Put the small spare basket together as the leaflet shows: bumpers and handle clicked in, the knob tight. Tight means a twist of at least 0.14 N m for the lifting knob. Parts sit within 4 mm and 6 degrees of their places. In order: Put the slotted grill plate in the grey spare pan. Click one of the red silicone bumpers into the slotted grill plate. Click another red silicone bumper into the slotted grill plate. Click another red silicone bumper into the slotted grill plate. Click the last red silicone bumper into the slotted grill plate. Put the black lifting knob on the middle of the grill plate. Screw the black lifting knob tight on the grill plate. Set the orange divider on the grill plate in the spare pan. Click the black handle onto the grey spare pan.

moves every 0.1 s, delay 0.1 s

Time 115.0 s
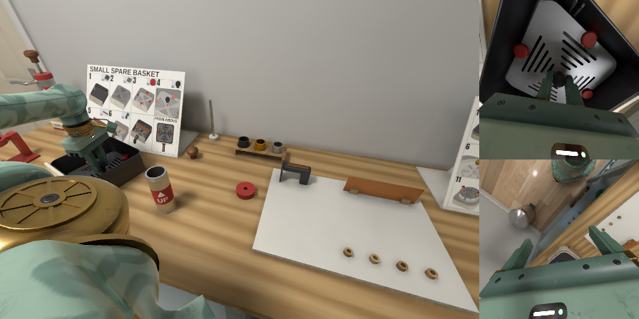C537 R584528226501600500438500579110e601504162 L389605377499600500462500407024e389535307 E552537

L500505499500557500500e497519497
L500505499500558500500e497520496
L500505499500558500500e498518497
L500504499500557500500e499517498
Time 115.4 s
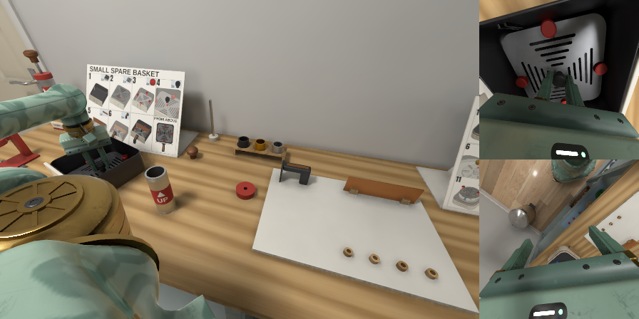C537 R584528226501600500438500579110e601504162 L390605377500600500407500464024e388542305 E552537

L500504499500557500500e500517500
L500504499500557500500e500516498
L500504499500558500500e501518500
L499504499500557501500e501518499
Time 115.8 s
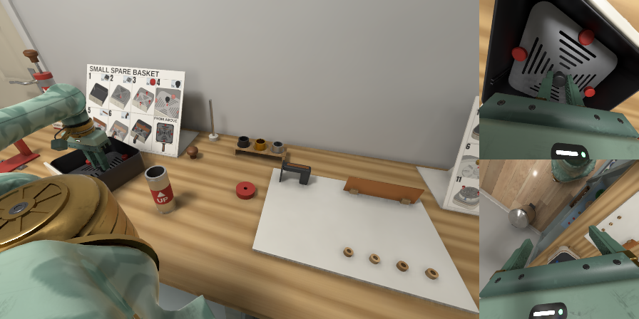C537 R584528225501600500438500579110e601504162 L390605377500600500410500544024e388548305 E552537

L499504499500557501500e501516498
L499504499500557501500e502516500
L499504499500557500500e502516500
L499504500501558500500e503518499
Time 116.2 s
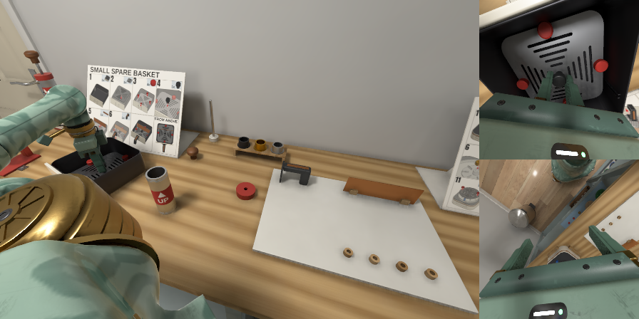C537 R584528225501600500438500579110e601504162 L390605377500600500471500596024e389554306 E552537

L499504500501557500500e503517498
L499504500501556500500e504517501
L499503500501556500500e504517499
L499503500501557500500
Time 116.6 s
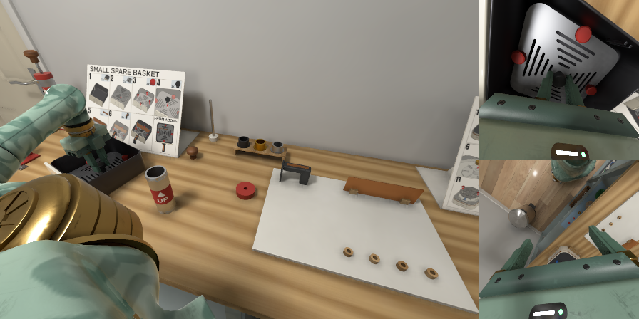C537 R584528226501600500438500579110e601505162 L390606377500600499550501586024e391561306 E552537

L499503500501558500500e505517500
L499503500501556500500
L499503500501547500500e505515501
L499503500501536500500
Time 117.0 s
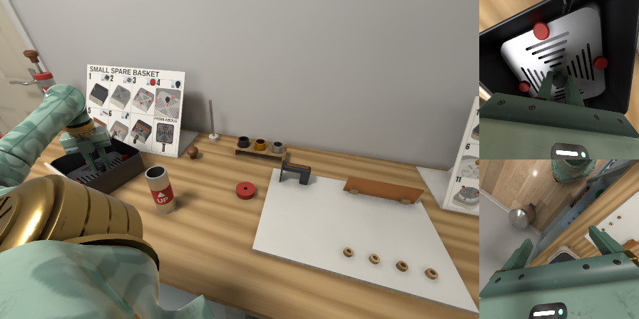C537 R584528226501600500438500579110e601504162 L390605377499600499597501524024e392566307 E552537

L499501500501520500500
L499499500
L499498500
hold
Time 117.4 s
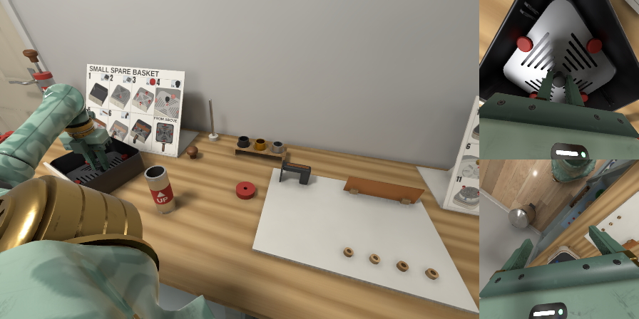C537 R584528225501600500438501579110e601504161 L390605377499600500600501500024e393566306 E552537

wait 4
L500498499
hold
L500498500
hold
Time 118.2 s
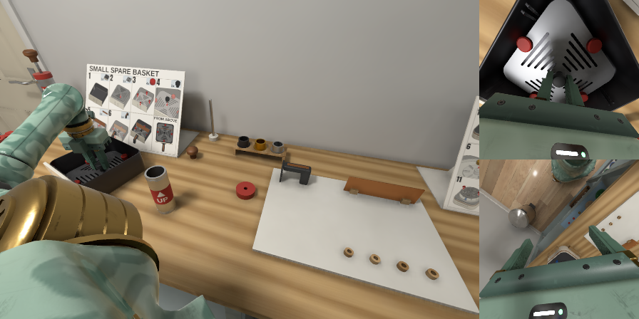C537 R584528225501600500438501579110e601504162 L390605377500600500600500500024e393566306 E552537

hold
hold
L500499499500501500510
L500499499500501500509
hold
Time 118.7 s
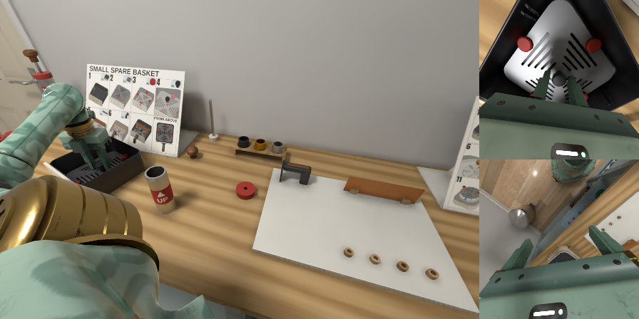C537 R584528225501600500438500579110e601504162 L390605377499600500600501499033e393566307 E552537

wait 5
L500500500
hold
L500500500
hold
hold
L500500500500488499500
L500500500500474499500e498495499
L500500499500461500500
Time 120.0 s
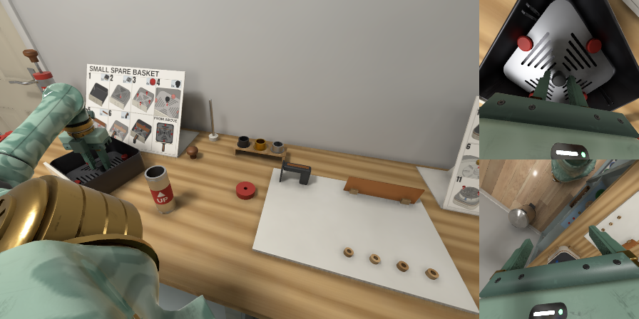C537 R584528225501600500438500579110e601504162 L390605377500600500599500511033e392565306 E552537

L500500499500452500500e495488498
L500499500499447500500e496487499
L500499500500447500500
L500500500500447500500e496487499
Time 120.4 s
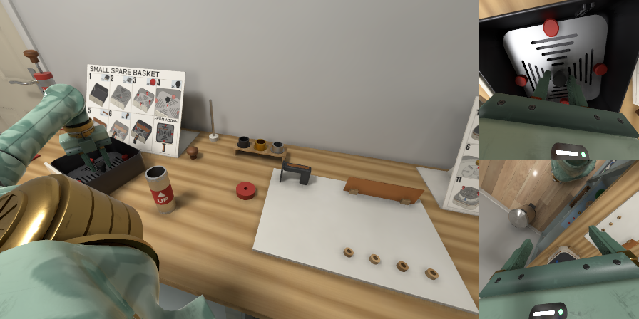C537 R584528225501600500438500579110e601504162 L390605377500600500569500572033e390560306 E552537

L500500500500446499500
L500499500500446499500e497488499
L500499500500447500500
L500500500500448500500e498488500
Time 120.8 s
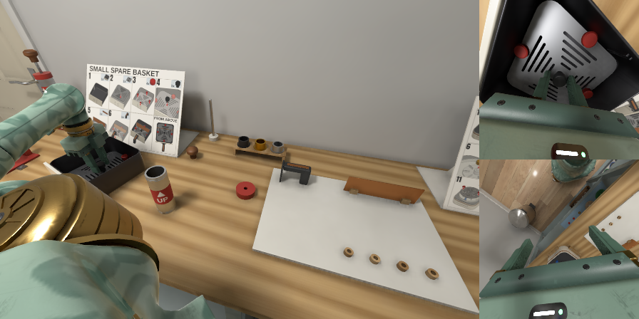C537 R584528226501600500438501579110e601504162 L390605377500600500498500600033e389554305 E552537

L500500499500447500500
L500499500500446499500e498486499
L500499500500446499500
L499500499500446499500e499487501
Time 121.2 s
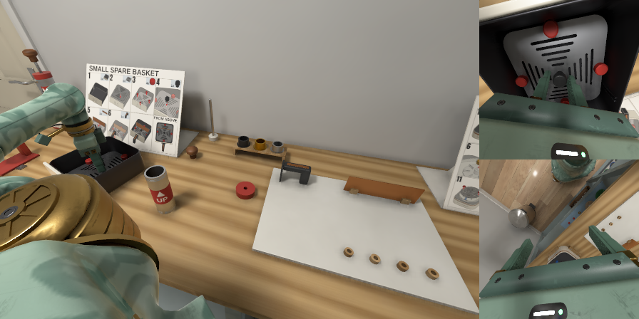C537 R584528226501600500438501579110e601504162 L390605377500600501429500570033e388548305 E552537

L500501499499447500500
L500500500499447500500e501487502
L500499500500446500500
L500499500500447499500e501487502
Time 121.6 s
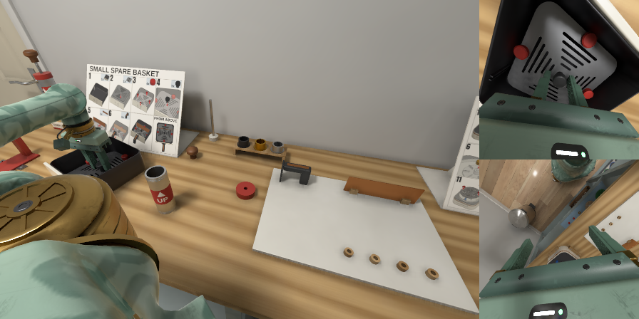C537 R584528225501600500438501579110e600504162 L389605377500600500400500500033e388542305 E552537

L500499500500446499500
L500500500500447500500e501487501
L500500500500447500500
L500500499500447500500
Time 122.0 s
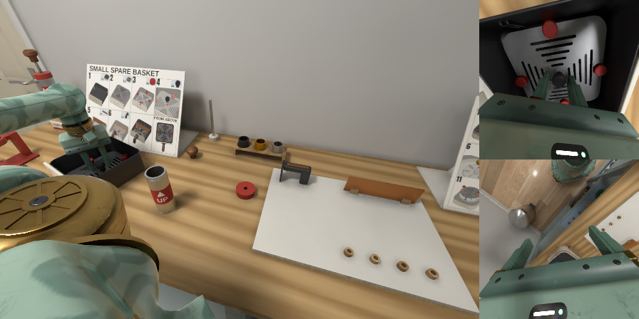C537 R584528226501600500438501579110e601504162 L390605377500600500429500429033e389536306 E552537

L500500499500447500500e503486502
L500500500500447500500
L500500500500448499500
L500499500500456500500e504487503
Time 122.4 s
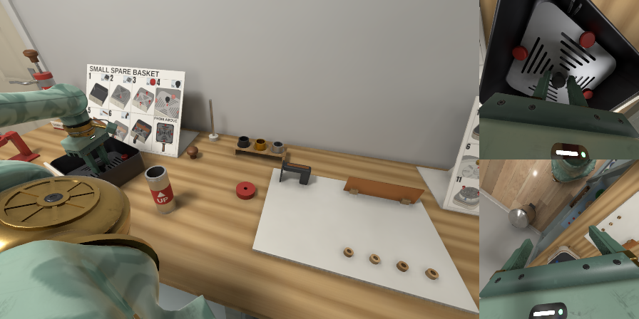C537 R584528225501600500438501579110e601504162 L390605377500600500500500400033e391529308 E552537

L500499500500468500500
L500499500500482500500
hold
hold
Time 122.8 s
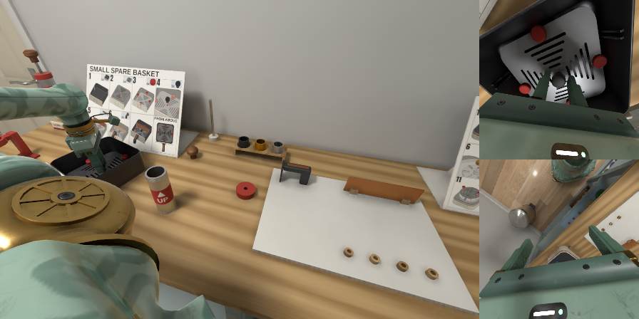C537 R584528225501600500438501579110e601504162 L390605377500600500539500408033e392527309 E552537

L499500499
L499500499501500500467
hold
L500500500500500500500
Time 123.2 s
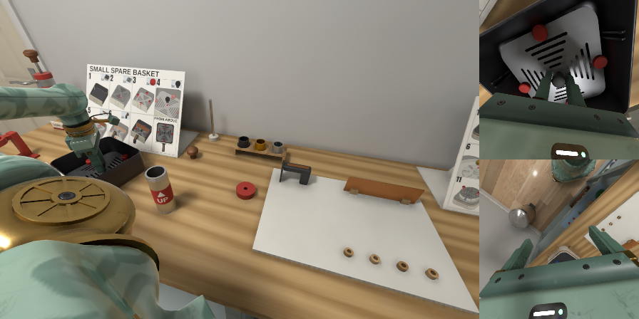C537 R584528225501600500438501579110e601504162 L390605377500600500539500408024e392527308 E552537

hold
hold
hold
L500502500500508500500
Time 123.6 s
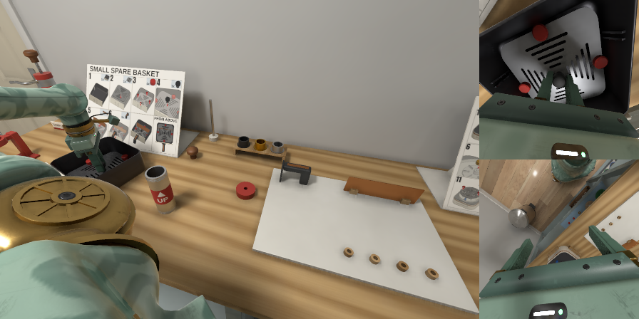C537 R584528225501600500438500579110e601504162 L390605377500600500539500408024e392527309 E552537

L500505500500517500500
L500505500500524500500e497510497
L500505500500530500500e496513496
L500505500500541500500e495516494
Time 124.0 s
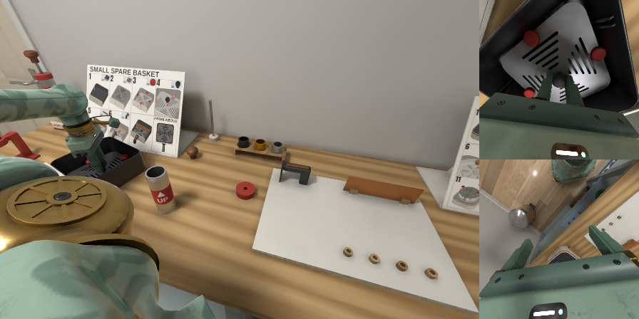C537 R584528226501600500438500579110e601504162 L389605377500600500508500400024e390530308 E552537

L500505500500551500500
L500505500500556500500
L500505500500558500500e497517496
L500505500500557500500e497519495
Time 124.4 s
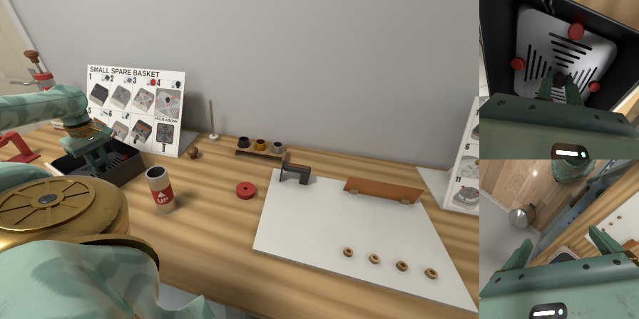C537 R584528226501600500438500579110e601504162 L389605377500600500437500423024e389536307 E552537

L500505500501558500500e497519496
L500505500501558500500e498516498
L500504500500557500500e499517498
L500504500500557500500e499518497
